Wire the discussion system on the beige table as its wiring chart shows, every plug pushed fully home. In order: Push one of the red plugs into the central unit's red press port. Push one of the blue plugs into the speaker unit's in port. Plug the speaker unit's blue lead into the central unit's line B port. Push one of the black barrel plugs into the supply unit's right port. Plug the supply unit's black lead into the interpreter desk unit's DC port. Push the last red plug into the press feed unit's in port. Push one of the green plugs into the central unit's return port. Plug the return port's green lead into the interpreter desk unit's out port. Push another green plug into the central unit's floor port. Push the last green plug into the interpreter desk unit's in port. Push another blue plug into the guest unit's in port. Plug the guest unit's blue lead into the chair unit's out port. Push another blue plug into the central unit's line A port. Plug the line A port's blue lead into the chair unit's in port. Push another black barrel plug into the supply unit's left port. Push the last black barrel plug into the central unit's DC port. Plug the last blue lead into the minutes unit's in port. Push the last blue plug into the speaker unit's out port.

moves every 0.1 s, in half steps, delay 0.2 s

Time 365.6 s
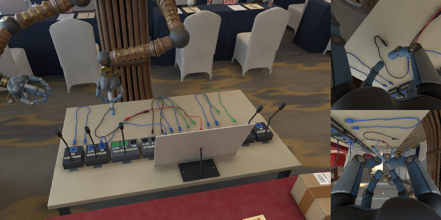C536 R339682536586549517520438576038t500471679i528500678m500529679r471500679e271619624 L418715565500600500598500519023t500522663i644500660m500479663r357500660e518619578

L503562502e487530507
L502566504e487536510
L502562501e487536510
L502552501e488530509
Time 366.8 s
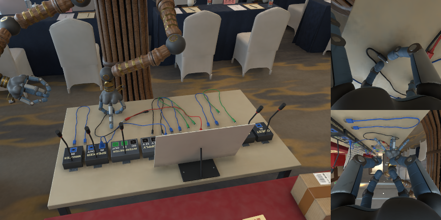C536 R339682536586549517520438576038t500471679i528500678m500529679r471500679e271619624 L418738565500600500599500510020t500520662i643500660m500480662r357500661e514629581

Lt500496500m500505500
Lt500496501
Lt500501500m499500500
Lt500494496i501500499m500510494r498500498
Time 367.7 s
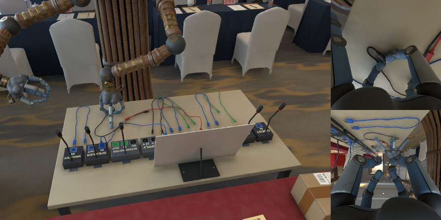C536 R339682536586549517520438576038t500471679i528500678m500529679r471500679e271619624 L418738565500600500599500510005t500512661i640500663m501488661r361500663e514629581

L502448504i494500504
L502434501i494500504r499500499e510464487
L506426499500500500500i494500504e513458487
L511426496496500499500e516458490
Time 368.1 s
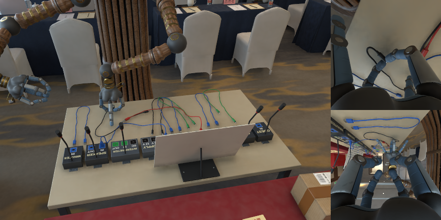C536 R339682536586549517520438576038t500471679i528500679m500529679r471500679e271619624 L418731566500600500599500510004t500512661i631500670m500488661r373500672e516626580

L518434494483500499500e517458491
L523446493470500496500
L527456491465500496500
L527462488465500496500
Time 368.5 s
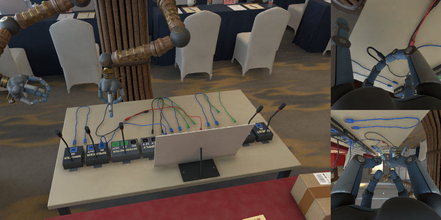C536 R339682536586548517520438576038t500471679i528500679m500529679r471500679e271619624 L421714564501599490599501510004t500511661i625500673m500488661r375500674e521614577

L523464490464500494500i501500499r496500497
L519462495462500496500
L510460500462500496500i499500500e480478490
L505460504464500494500i497500501
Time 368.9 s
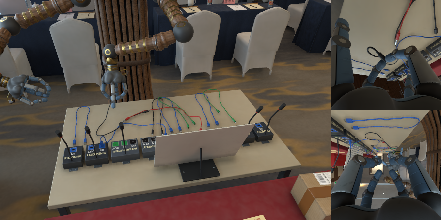C536 R339682536586549517520438576038t500471679i528500679m500529679r471500679e271619624 L427705560503593463599500510004t500511661i625500673m500488661r376500674e523609577

L502462504464500494500
L502466504466498498500i496500502
L502474504481492508500i495500502
L503482502495486519500
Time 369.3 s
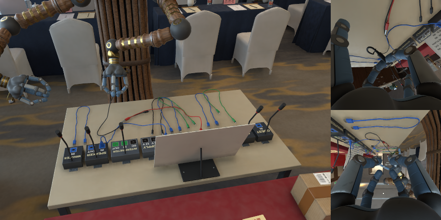C536 R339682536586548517520438576038t500471679i528500678m500529679r471500679e271619624 L428696559506579439600501510004t500511661i622500674m500488661r378500675e517606574

L507492501503482528500i496500502e543516516
L507496501506482531500e551524522
L506498499509482530500
L503498500510482529500
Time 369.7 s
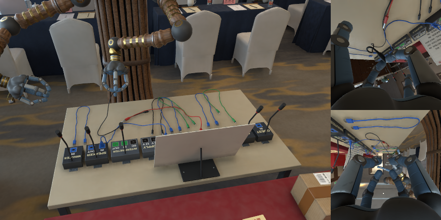C536 R340682536586549517520438576038t500471679i528500678m500529679r471500679e271619624 L428693559500578437596517521004t500511661i617500677m500488661r378500675e526610578

L504498498510482529500
L506498499510482529500
L506498499510482529500e545528533
L506498499512480527500
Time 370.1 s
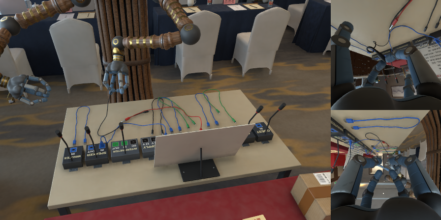C536 R339682536586549517520438576038t500471679i528500679m500529679r471500679e271619624 L428693559491582443586535537004t500511661i616500677m500488661r378500675e537618585

L504500501515480527500
L506500499515482527500
L506498499515482527500
L504498501516480525500
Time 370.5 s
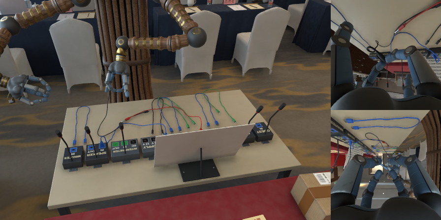C536 R339682536586549517520438576038t500471679i528500679m500529679r471500679e271619624 L429693558482585450571546553004t500511661i616500677m500488661r378500675e546626593

L504498498516480525500
L506498499517480524500e524530534
L506498499517480524500
R508498503498500499500 L506498499518478522500
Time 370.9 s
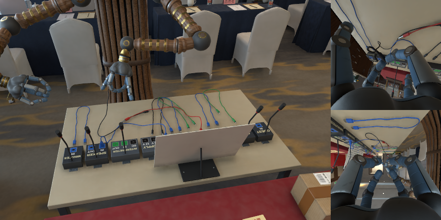C536 R339682536586549517520438576038t500471679i528500678m500529679r471500679e271619624 L429693558473586457552550569004t500511661i616500677m500488661r378500675e552633601

R539500513501500493500e506516499 L504498501520478523500
R572504521501500488500e510528500 L504500501520480523500
R588506524503500487500e514538501 L504500498519480520500
R591504523503500487500e516542502 L504498498521480519500
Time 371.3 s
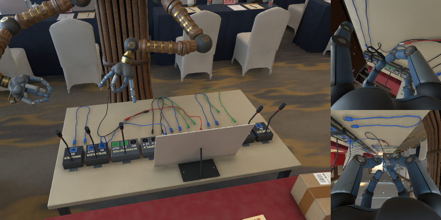C536 R345682537587545518518437576038t500471679i528500678m500529679r471500679e272622625 L430693558464587465530546584004t500511661i616500677m500488661r378500675e556641609

R588504524503500487500e517544501 L504498498522480520500
R588504524502500484500e520544500 L506500499522480520500
R588506524502500484500e523546500 L506500499522480517500
R588506524503500487500e524546499 L504498501523480516500
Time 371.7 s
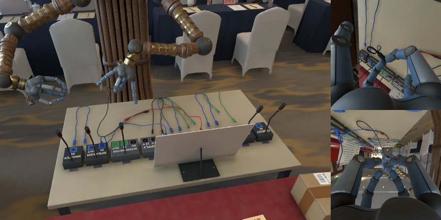C536 R363683541591537519512434575038t500471679i528500678m500529679r471500679e274629626 L430693557457586473512536593004t500511661i616500677m500488661r378500675e557646614

R588506524503502487500e526546500 L506498499525480517500
R588506524503502487500e528548500 L504498498525480517500
R588504524501500486500e531548496 L503500500526480515500
R588504524501500486500e534548496 L503500500524482511500
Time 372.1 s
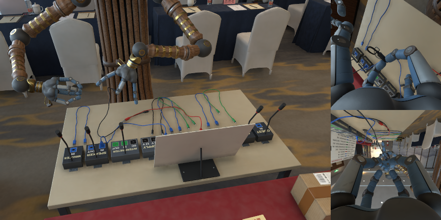C536 R385685547595525519503431573038t500471679i528500678m500529679r471500679e280641627 L431693557449584482491516598004t500511661i616500677m500487661r378500675e556652620

R588506524504502485500e537548496 L504500501515490507500
R581506523503502487500e537546496
R549502516501500493500 Lt500487489i499500500m500522482
R517500508 Lt500490492i497500501m500517487r495500497
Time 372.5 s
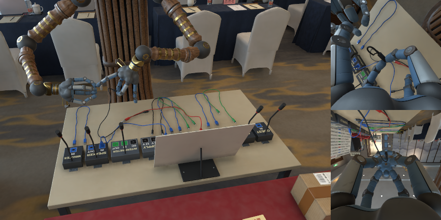C536 R402686551597516520497430571038t500471679i528500679m500529679r471500679e286649626 L431693557444582489480500598004t500511661i616500677m500487661r378500675e555655622

Lt500494496i496500501m500512492r496500497
R499498502 Li498500501m499511492r495500497
Li501500500r495500497
L502498501i502500499
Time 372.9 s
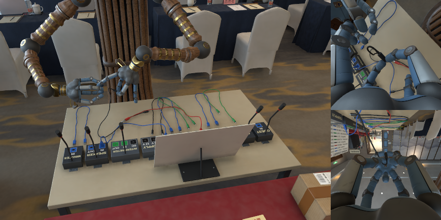C536 R408686552597512520494430571038t500471679i528500679m500529679r471500679e289653626 L431693557444582489480500598005t500512662i613500678m500487662r377500675e555655622

hold
L502496501
hold
hold
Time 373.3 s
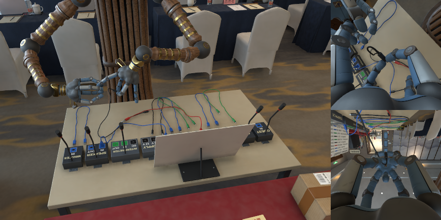C536 R408686552597512520494430571038t500471679i528500678m500529679r471500679e289652626 L431693557444582489480500598005t500512662i614500678m500487662r372500672e555655622

hold
R506500505510508503500t500495500i505500500m500505500r495500500
R511502509523516506500 Li501500500m500512491r499500499
R513502513526520505500e485490522
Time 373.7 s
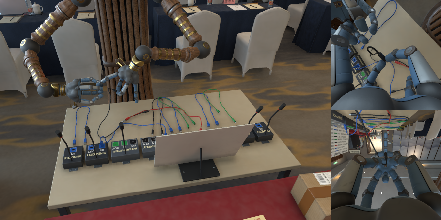C536 R409686552598513518497428569040t500470679i529500678m500530679r470500679e288652627 L431693557444582489480500598005t500512662i614500677m500487662r372500672e555654622

R514504511525520507500
R515504510526518505500
R519502508523518503500 L502500501
R527502508513512503500
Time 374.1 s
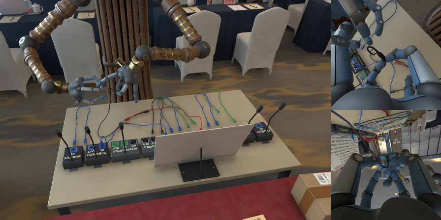C536 R412687554599514507509415552047t500466679i533500679m500533679r466500679e285650632 L431693557444582489480500598005t500512662i615500677m500487662r376500674e555654622

R532504508506504502500e506504487
R539506505e512508479
R540506504t500503500i498500500m500497500r502500500e515510478
R532502505t500505500i496500500m500495500r505500500e512508484
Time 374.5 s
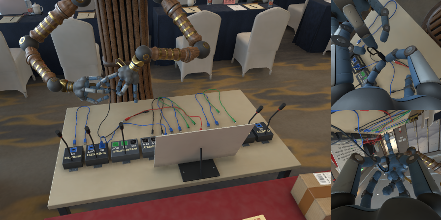C536 R419689555599515502512412545047t500466679i533500679m500533679r466500679e286651631 L431693557444582489480500598005t500512662i615500677m500487662r376500674e555655622

R521502506e507506491
R518502506t500503499i496500499m500495498r504500499e506506492
R516502505t500507497i490500496m500489495r510500496e506506492
R509500505t500501500i499500500m501500500r501500500e505502494
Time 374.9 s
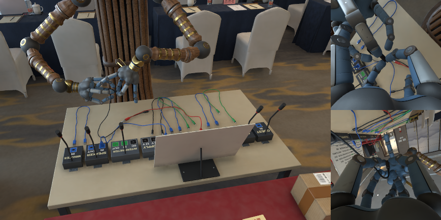C536 R424690555599515502512412545037t500471679i529500678m500529679r471500679e287652629 L431693557444582489480500598005t500512662i615500677m500487662r376500674e555655622

R505498504t500498501m500503502e502500497
Rt500499501i502500502r498500502e501500498
Rt500504500i498500501r503500501
Ri496500500m500501500
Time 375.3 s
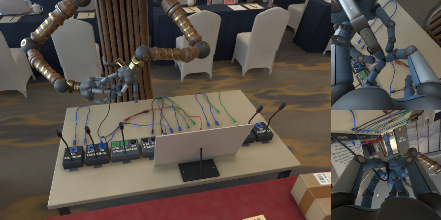C536 R425690556599515502512412545035t500472679i527500678m500527678r473500678e288653629 L431693557444582489480500598005t500512662i615500677m500487662r376500674e555654622

Rt500504500i496500500r505500500
Rt500504500i495500500r505500500
Rt500504500r505500500
Rt500504500i495500500r505500500
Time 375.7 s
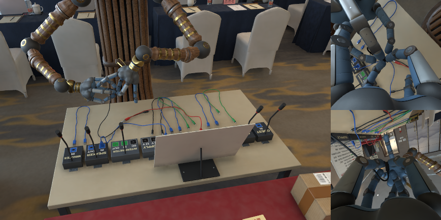C536 R425690556599515502512412545031t500477678i524500679m500528679r477500679e288653629 L431693557444582489480500598005t500512662i615500677m500487662r376500674e555654622

Rt500504500i495501500r506500500
Rt500504500i495501500r506500500
Rt500504500i494501499r506500499
Rt500504500i493500499r506500499 Lt500491493m500515488
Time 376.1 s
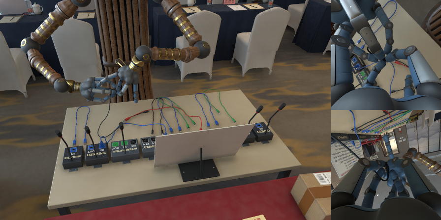C536 R425690556599515502512412545026t500483679i520500680m500529679r483500679e288652629 L431693557444582489480500598005t500512662i615500677m500487662r376500674e555654622

Rt500504500i492500498r506500499 Lt500490492m500518486
Rt500504500i492500498r500500499 Lt500488491m500520483
Rt500505500i491500498r500500499 Lt500487489m500522480
Rt500505500i490500498 Lt500485488m500525478
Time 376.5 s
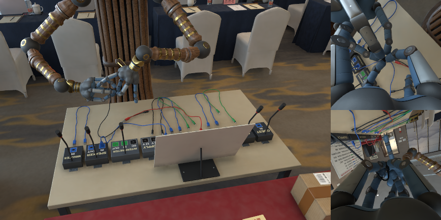C536 R425690556599515503512412545021t500488679i518500681m500529679r487500680e288652629 L431693557444582489480500598005t500511661i615500677m501487662r376500674e555654622

Rt500505500i490500498 Lt500485487m499526476
Rt500506500i488500499 Lm499526477
Rt500507500i487500498
Rt500508498i485500494m500495498r507499497 Lt500489491m500520483r496500498
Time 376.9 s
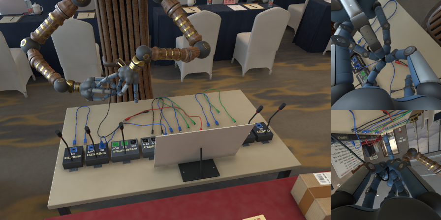C536 R425690556599515503513412545017t500492681i514500683m500529679r485501680e288652629 L431693556444582489480500598004t500511661i615500677m501487661r376500674e556654622

Rt500516490i472500484m500481492r520499489 Lt500496497m500508495r499500499
Rt500526481i456499470m500468482r534499477 Lt500501500m500501500r501500500
Rt500532474i445499458m500461474r542498466 Lm500499500r501500501
Rm499464474 Lt500502500m499499499r504500503
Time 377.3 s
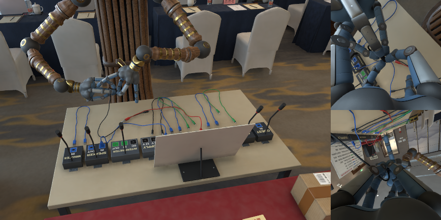C536 R425690556599516503513412545009t500495680i512501684m500523677r488502679e288652629 L431693556444582489480500598005t500511661i615500677m501486662r375500673e556654622

Rt500529477i449499460m499464475 Lt500503500m499499499
Ri449498459 Lt500505501i504500498m500499499r497500498
Lt500505502r495500497
L498498506t500508503i507500497m500498500r491500495
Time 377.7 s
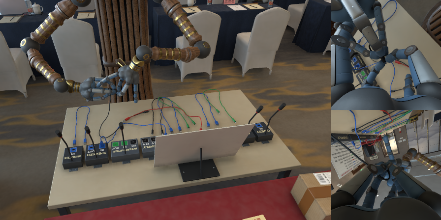C536 R425690556599516503513412545005t500497678i510502683m502522676r488502678e288652629 L431693556444582489480500598011t500513659i616500677m501483662r379500676e556654622

L507486511t500510503i515500491m499496500r492500495
R505498504500502500500 L515472517t500510504i518500489m499495501r489500492e516488502
R503498502509508502500t500527480i451498462m497468478r538497470 L519466525t500503501i516500489r484500488e521486506
R502498504518514504500t500521485i459498471m497475484r531497478 L516468531t500498500i513500491e519492512
